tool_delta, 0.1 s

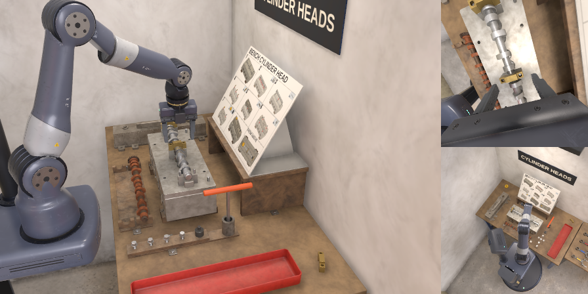R -141 612 1153, -4 99 12, 97 2 24, 73. Base. Camera 793, -1 49 87, 100 1 0

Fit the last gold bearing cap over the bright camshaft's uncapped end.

R469523481498501517500 B500500500
